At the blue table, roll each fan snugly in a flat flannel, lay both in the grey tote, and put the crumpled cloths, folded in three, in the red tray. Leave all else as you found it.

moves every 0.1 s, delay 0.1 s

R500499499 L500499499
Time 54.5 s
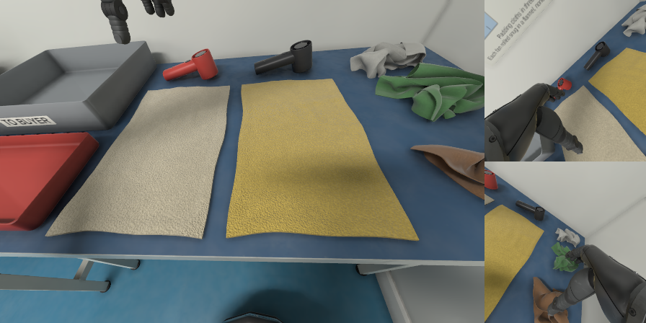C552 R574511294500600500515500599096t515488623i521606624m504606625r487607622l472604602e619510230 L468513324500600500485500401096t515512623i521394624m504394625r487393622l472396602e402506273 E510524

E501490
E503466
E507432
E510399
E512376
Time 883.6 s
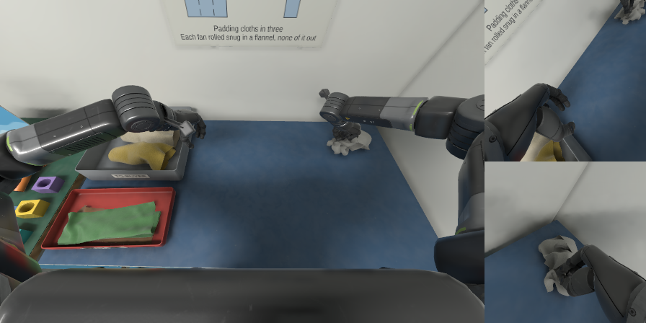C557 R601636370506600505598493518000t516541622i525552626m505547623r490543554l477543549e607552301 L463607341500600500457500410031t515476624i524430625m506430625r490460566l479461559e381566285 E500555

R502481499t500484500i500519498l501497508
R502482499t501493500i499510498m501508499
R502487499i499504498m501502499r500500502
R503491500r500500502
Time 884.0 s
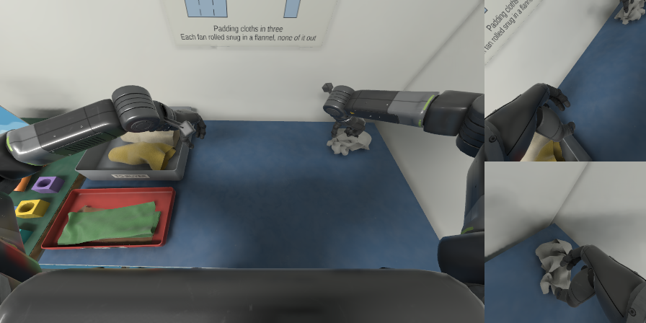C557 R602630370506600505598493518046t514516624i526577626m505577626r490540564l478539559e608549300 L463607341500600500457500410031t515476624i524430625m506430625r490460566l479461559e381566285 E500555

R504495500501501499500i499500500
R506496500501502497500t501501501i499499500m501500500
R507498499502503496500i499499500
R508498500502503494500
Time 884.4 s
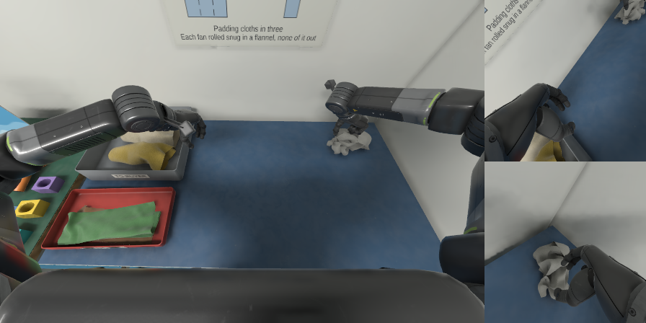C557 R603628370507600506598492517048t514515624i524578626m506577625r490540566l478539559e609548300 L463607341500600500457500410031t515476624i524430625m506430625r490460566l479461559e381566285 E500555

R510498500503505493500
R511498501503506491500
R512498501504507490500
R513499501504508489500
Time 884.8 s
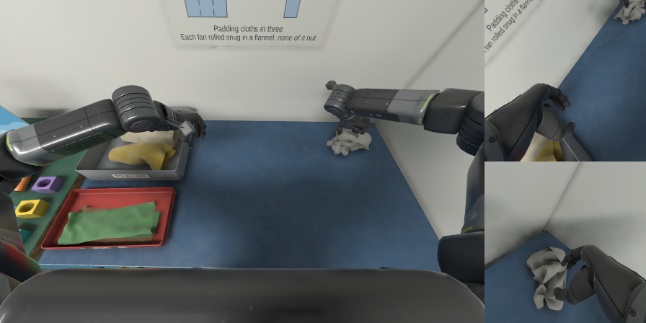C557 R607627371516598508598483510046t515516625i524577626m507577626r490540566l478539559e607549301 L463607341500600500457500410031t515476624i524430625m506430625r490460566l479461559e381566285 E500555

R515498502505508488500
R515500502505509486500
R517500502506510485500
R517500503506511484500
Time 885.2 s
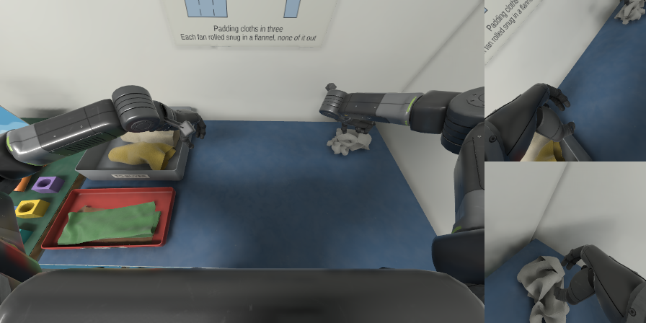C557 R614627372533594511594467498046t515516625i524577626m507577626r490540566l478539559e603552304 L463607341500600500457500410031t515476624i524430625m506430625r490460566l479461559e381566285 E500555

R517499502506510485500
R514499502505508488500
R509499501503505492500
R504500500502503496500
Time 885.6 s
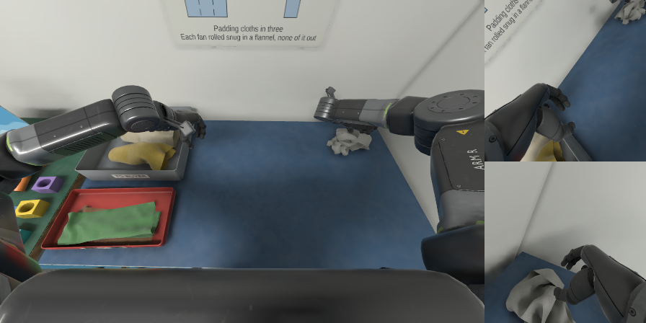C557 R621627373551585513585451483046t515516625i524577626m507577626r490540566l478539559e596557308 L463607341500600500457500410031t515476624i524430625m506430625r490460566l479461559e381566284 E500555

R501499499
hold
hold
R501501499
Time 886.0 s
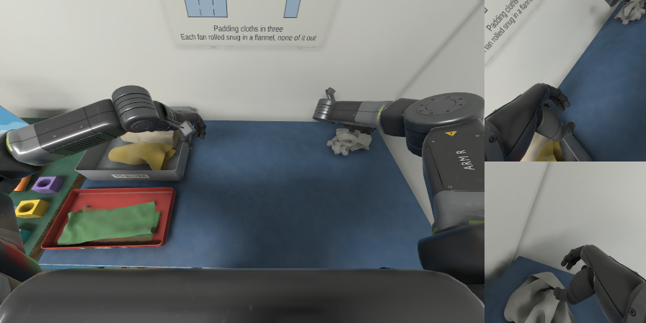C557 R622627373555583513583448480046t515516625i524577626m507577626r490540566l478539559e594559309 L463607341500600500457500410031t515476624i524430625m506430625r490460566l479461559e381566284 E500555

R501502500
R502505501
R502506502
R503507502
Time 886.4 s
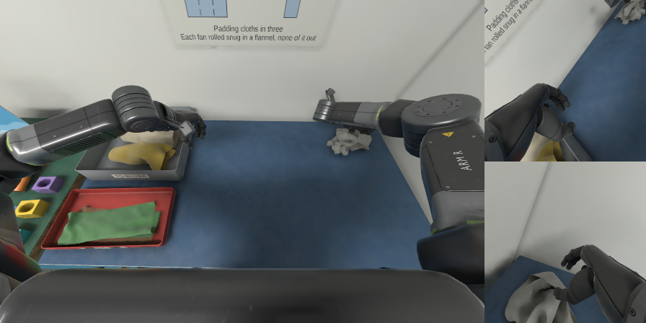C557 R623628374555583513583448480046t515516625i524577626m507577626r490540566l478539559e594560309 L463607341500600500457500410031t515476624i524430625m506430625r490460566l479461559e381566284 E500555

R504506502
R504505501
R504506501
R504506500
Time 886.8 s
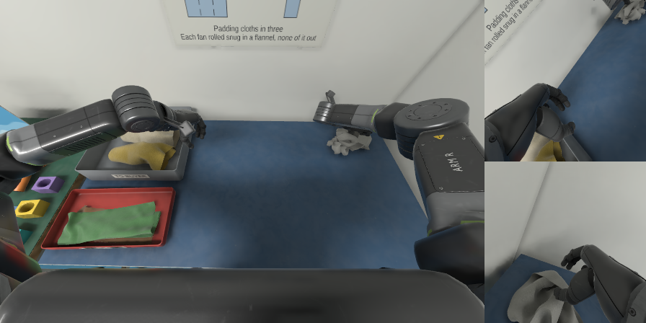C557 R624631375555583512583448480046t515516625i524577626m507577626r490540566l478539559e592562309 L463607341500600500457500410031t515476624i524430625m506430625r490460566l479461559e381566284 E500555

R505506500
R505505500
R505505499
R505505499
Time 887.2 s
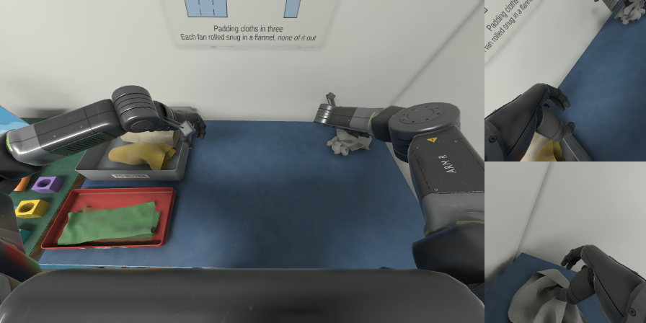C557 R626634375555583513583448480046t515516625i524577626m507577626r490540566l478539559e591564309 L463607341500600500457500410031t515476624i524430625m506430625r490460566l479461559e381566284 E500555

R506505498
R506504498
R507502498
R507500498
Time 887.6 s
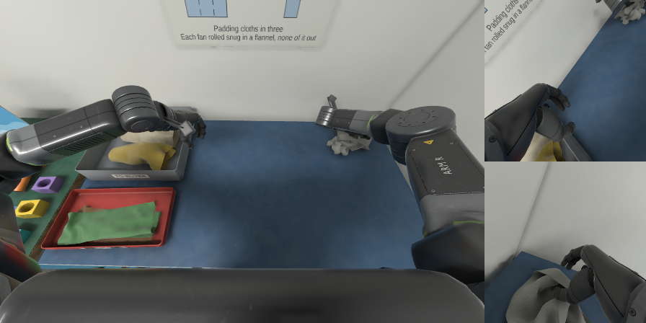C557 R628636375555583513583448480046t515516625i524577626m507577626r490540566l478539559e591566309 L463607341500600500457500410031t515476624i524430625m506430625r490460566l479461559e381566284 E500555

R507499497
R507498496
R508498496
R508499496
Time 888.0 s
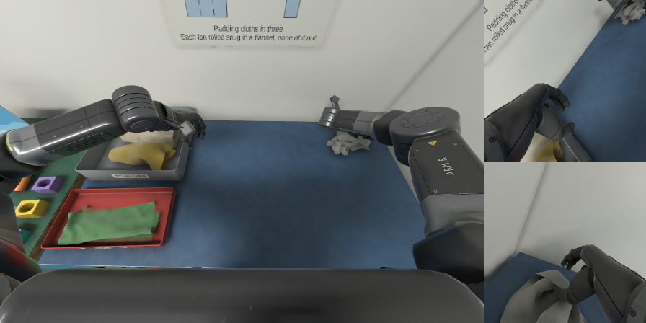C557 R631636374555583512583448480046t515516625i524577626m507577626r490540566l478539559e593566308 L463607341500600500457500410031t515476624i524430625m506430625r490460566l479461559e381566284 E500555

R508499496
R507499496
R506498497
hold
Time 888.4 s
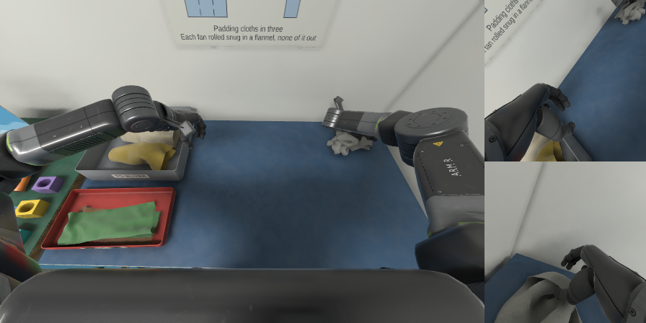C557 R634636373555583513583448480046t515516625i524577626m507577626r490540566l478539559e595566307 L463607341500600500457500410031t515476624i524430625m506430625r490460566l479461559e381566284 E500555

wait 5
R499499499
hold
hold
hold
R499499498
R497500498499500500500
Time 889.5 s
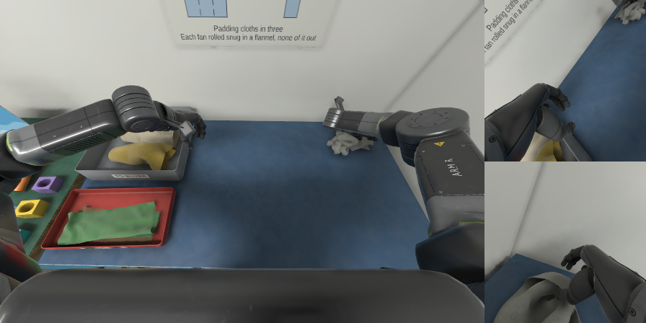C557 R634636373555583513583448480046t515516625i524577626m507577626r490540566l478539559e595566307 L463607341500600500457500410031t515476624i524430625m506430625r490460566l479461559e381566284 E500555

R496501498
R496501497
R496502496
R497502496
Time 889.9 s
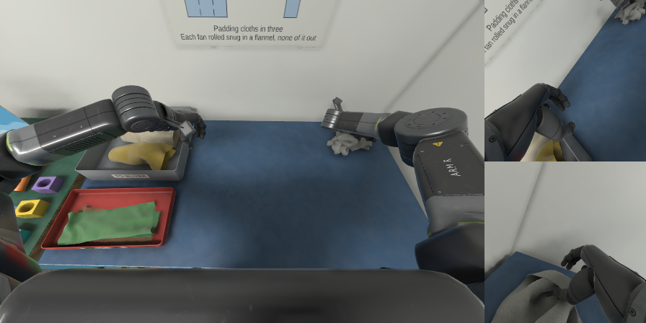C557 R633637372555583512583448481046t515516625i524577626m507577626r490540566l478539559e595566307 L463607341500600500457500410031t515476624i524430625m506430625r490460566l479461559e381566284 E500555

R497503495
R497503495
R498503494
R499503495
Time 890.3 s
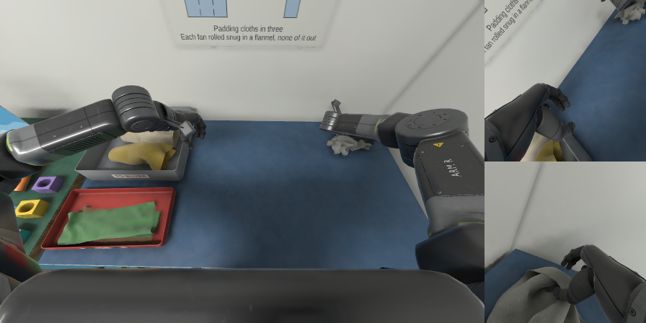C557 R632638371555583512583448481046t515516625i524577626m507577626r490540566l478539559e595566307 L463607341500600500457500410031t515476624i524430625m506430625r490460566l479461559e381566284 E500555

R500501495
R501500495
R502499495
R504499496
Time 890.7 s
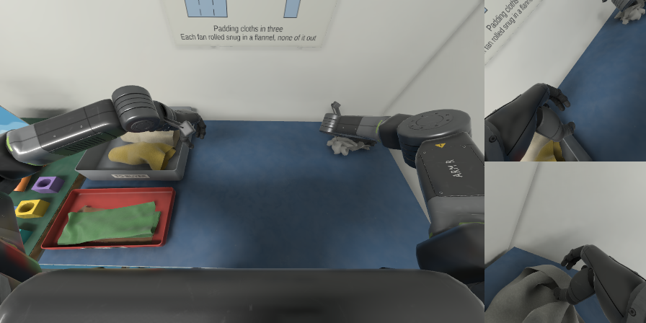C557 R632639369555583512583448481046t515516625i524577626m507577626r490540566l478539559e596566306 L463607341500600500457500410031t515476624i524430625m506430625r490460566l479461559e381566284 E500555

R505499496
R506499497
R506499497
R505498498
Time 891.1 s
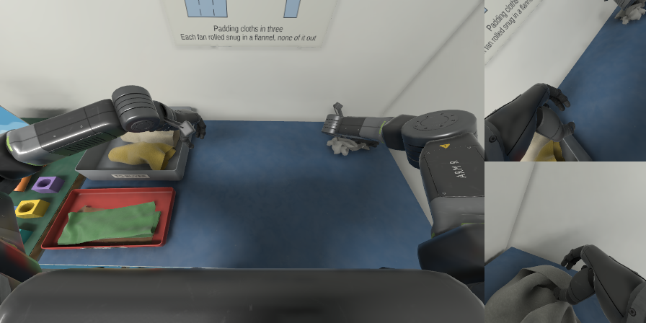C557 R634639368555583512583448481046t515516625i524577626m507577626r490540566l478539559e598566306 L463607341500600500457500410031t515476624i524430625m506430625r490460566l479461559e381566284 E500555

hold
hold
hold
R501499499500499502500
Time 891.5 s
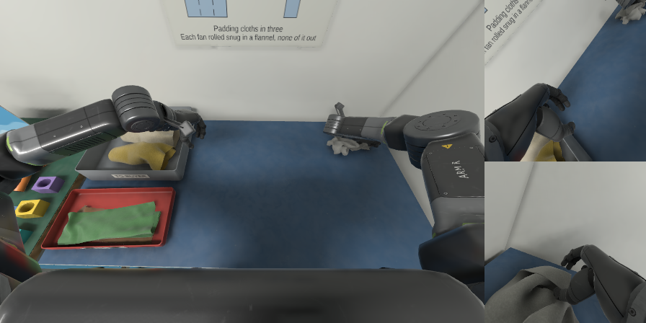C557 R635639368555583512583448481046t515516625i524577626m507577626r490540566l478539559e598566305 L463607341500600500457500410031t515476624i524430625m506430625r490460566l479461559e381566285 E500555

R501500499500499505500
R503500499499499510500
R503501500499499513500
R504501500499498514500
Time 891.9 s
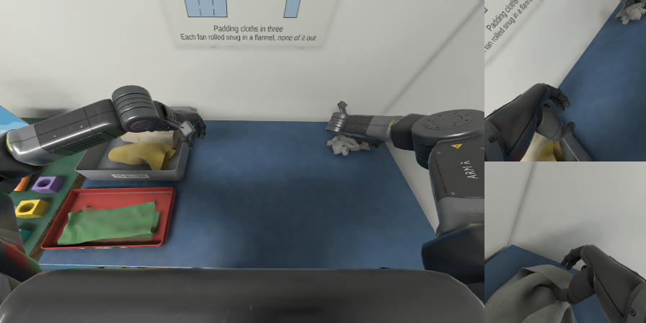C557 R635640368547587512588455482046t515516625i524577626m507577626r490540566l478539559e601564304 L463607341500600500457500410031t515476624i524430625m506430625r490460566l479461559e381566284 E500555

R503502500499498514500
R503501500499498514500
R503501500499499514500
R503501500499499511500
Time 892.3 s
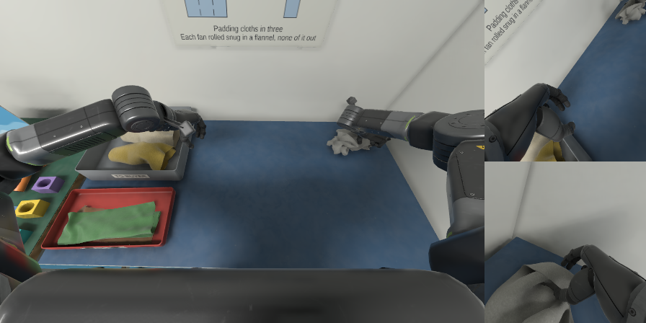C557 R636641368530595511595472485046t515516625i524577626m507577626r490540566l478539559e606561301 L463607341500600500457500410031t515476624i524430625m506430625r490460566l479461559e381566285 E500555

R502501500500499508500
R500500500500499505500
R500499499
hold
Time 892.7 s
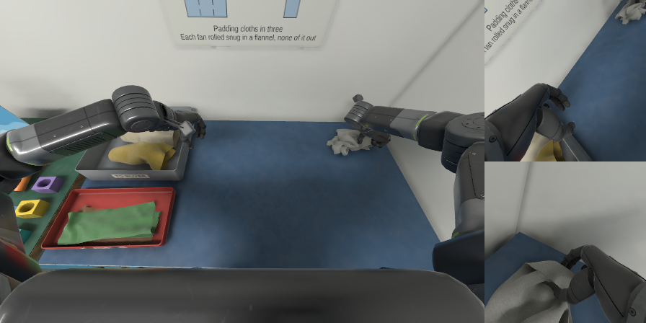C557 R636642368520597511597482486046t515516625i524577626m507577626r490540566l478539559e609560299 L463607341500600500457500410031t515476624i524430625m506430625r490460566l479461559e381566285 E500555

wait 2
Rt500505500i500495500m500495500
R499499499
Rt500505500i500495500m500494500
Rt500505500i500495500m500494500
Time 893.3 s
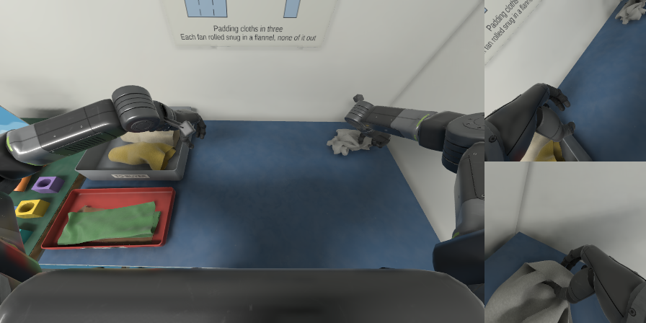C557 R636642368520597511597482486038t515520625i524573626m507573626r490540566l478539559e609560299 L463607341500600500457500410031t515476624i524430625m506430625r490460566l479461559e381566285 E500555

Rt500505500i500494500m500494500
Rt500506500i500494500m500494500
Rt499506500i500494500m500494500
Rt499506500i500494500m500494500
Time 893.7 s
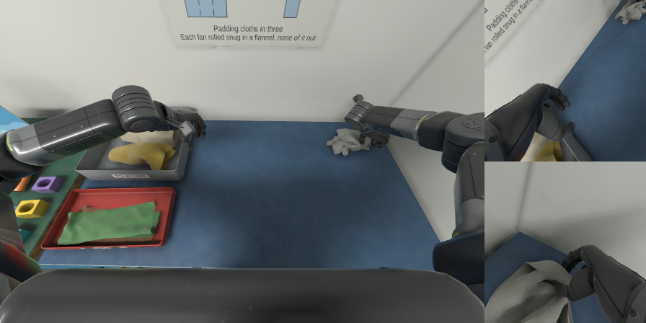C557 R636642368520597511597482486026t516525625i524566626m507566626r490540566l478539559e609560299 L463607341500600500457500410031t515476624i524430625m506430625r490460566l479461559e381566285 E500555

Rt500506500i500494500m500494500
Rt500507500i500494500m500494500
Rt500507500i500494500m500494500
Rt500507499i500494499m500494499
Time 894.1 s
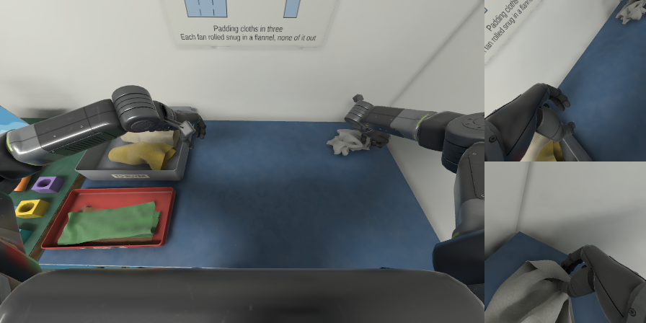C557 R636642368520597511597482486011t515532625i524559626m507558626r490540566l478539559e609560299 L463607341500600500457500410031t515476624i524430625m506430625r490460566l479461559e381566285 E500555

Rt500507499i500494499m500494499
Rt500507500i500494500m500494500
Rt500505500m500495500
Rt500508499i499494499m500494499
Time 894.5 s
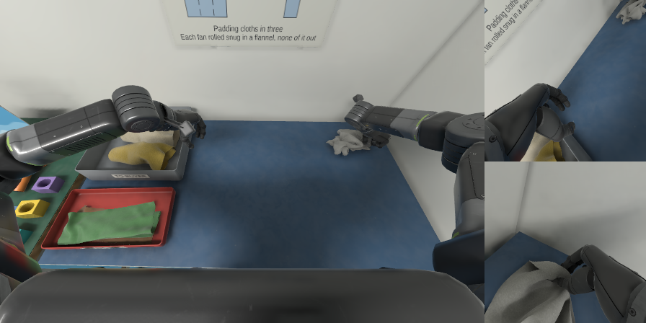C557 R636642368520597511597482486002t515537626i524554626m507553626r490540566l478539559e609560299 L463607341500600500457500410031t515476624i524430625m506430625r490460566l479461559e381566285 E500555

Rt501513496i498494498m499494497
Rt502528489i496487495m498488493r500501498l501501498
Rt504541479i494481491m497481488r500500497
Rt506544476i494478490m497479487r500500497l501501497
Rt506544476i494479490r500500497
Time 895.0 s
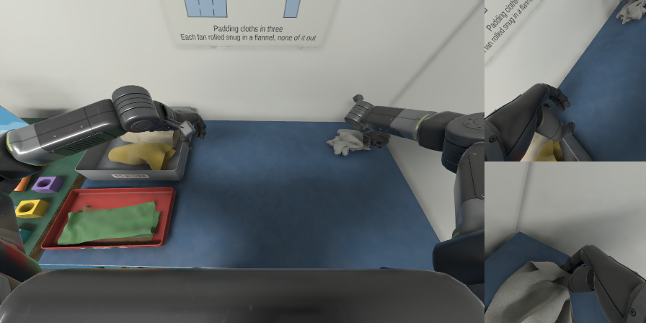C557 R636642368520597511597482486000t515538626i525551626m506552626r490540564l479540557e609560299 L463607341500600500457500410031t515476624i524430625m506430625r490460566l479461559e381566285 E500555

R499499499r500500497l500500498
R498499499r500500497l500500498
R497500499r500500497l500500498
Rr500500497l500501498
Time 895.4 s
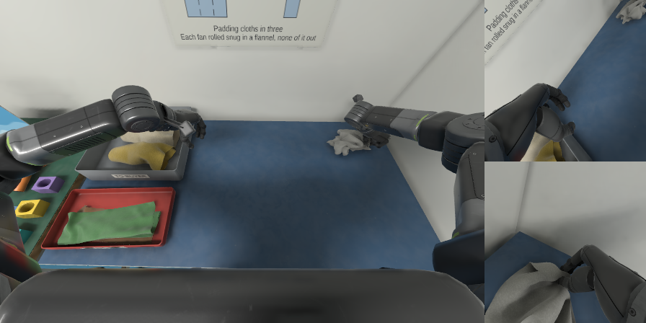C557 R636642368520597511597482486000t515538626i524551626m507552626r490540561l479540555e609560299 L463607341500600500457500410031t515476624i524430625m506430625r490460566l479461559e381566285 E500555

R498500499l500501498
R498499500r500501498l500501498
R498499500l500501498
R498499500r500501499
